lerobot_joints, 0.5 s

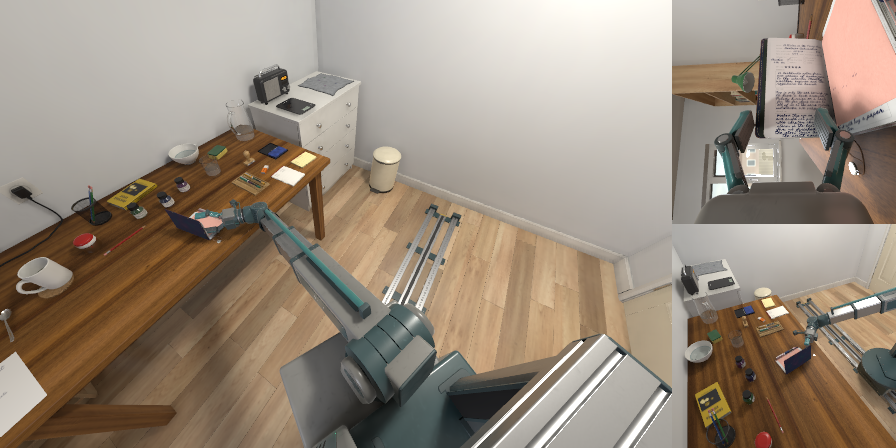R joints -9 74 128 127 97 -70 163, 775 330 79, 21 98 2, -1 2 -100, 77. Torso joints 537. Base. Camera 21 133 771, 55 -30 -77, -48 -88 0
{"j1.pos": -9.0, "j2.pos": 73.6, "j3.pos": 127.5, "j4.pos": 127.5, "j5.pos": 97.3, "j6.pos": -69.9, "j7.pos": 162.7, "grip.pos": 80, "t1.pos": 537.0, "forward.pos": 0.0, "left.pos": 0.0, "turn_left.pos": 0.0}

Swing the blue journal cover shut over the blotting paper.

{"j1.pos": -8.1, "j2.pos": 75.3, "j3.pos": 130.4, "j4.pos": 130.4, "j5.pos": 97.1, "j6.pos": -71.8, "j7.pos": 166.1, "grip.pos": 95, "t1.pos": 536.8, "forward.pos": 0.0, "left.pos": 0.1, "turn_left.pos": 0.0}
